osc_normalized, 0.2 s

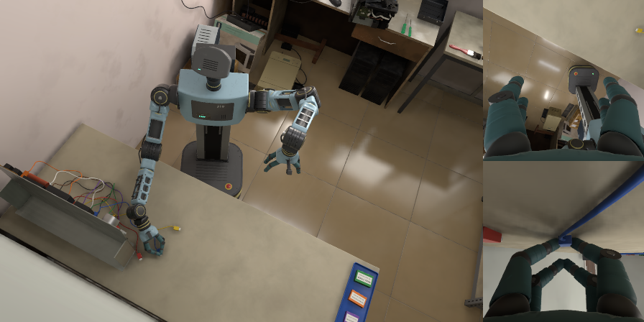R 718 -214 28, 67 47 -57, -58 81 0, 11, tips 18 -11 129, 19 16 130, -19 5 129, -19 -4 129. L 455 299 461, 0 0 -100, 0 -100 0, 112, tips 19 66 131, 19 -66 131, -19 -66 131, -19 66 131. Base. Camera 1098 37 1730, -46 7 -89, -2 100 8

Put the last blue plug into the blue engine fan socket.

[-0.017, -0.006, 0.053, 0.000, 0.000, 0.000, 1.00, -0.001, -0.063, 0.051, 0.000, 0.082, 0.088, 0.000, 0.080, 0.099, 0.000, -0.073, 0.098, 0.000, 0.000, 0.000, 0.000, 0.000, 0.000, -1.00, 0.000, 0.000, 0.000, 0.000, 0.000, 0.000, 0.000, 0.000, 0.000, 0.000, 0.000, 0.000, 0.000, 0.000, 0.000]
